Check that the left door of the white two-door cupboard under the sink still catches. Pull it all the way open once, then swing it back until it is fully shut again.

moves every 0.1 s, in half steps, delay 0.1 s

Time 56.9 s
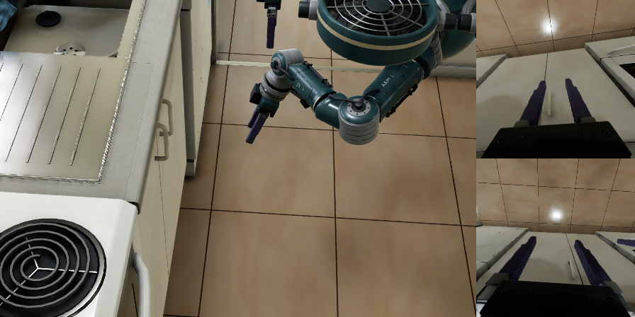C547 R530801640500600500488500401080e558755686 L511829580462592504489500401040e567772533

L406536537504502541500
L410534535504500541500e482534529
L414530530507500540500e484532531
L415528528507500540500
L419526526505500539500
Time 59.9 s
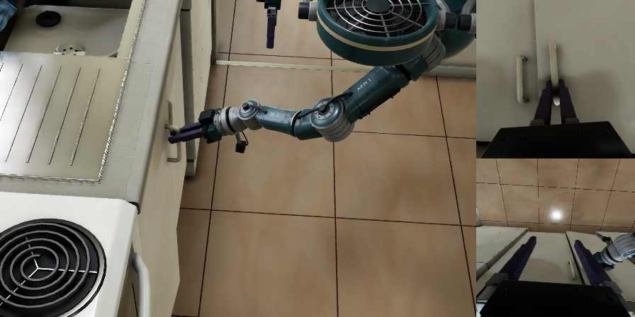C547 R530801640500600500488500401080e558755686 L472847594416550521476500403012e563793552

L591500467500522500500e559486414
L586500463500520500500
L578500461500518500500
L565500464498516499500
L546500473498512499500
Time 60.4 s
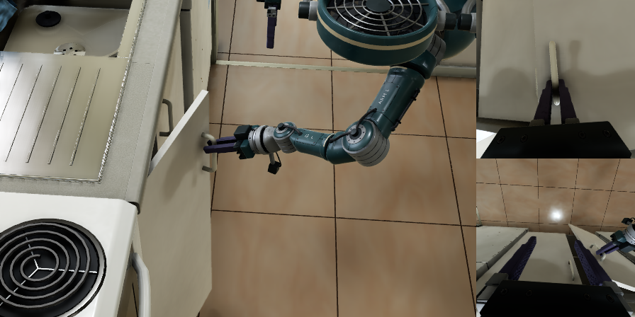C547 R530801640500600500488500401080e558755686 L493847585421550537457500410012e578789533

L526500482500508500534
L512500491
hold
hold
hold
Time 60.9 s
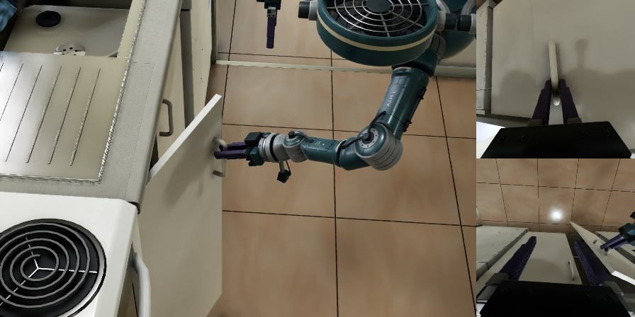C547 R530801640500600500488500401080e558755686 L497847583423550540454500411025e581788530

hold
hold
hold
hold
hold
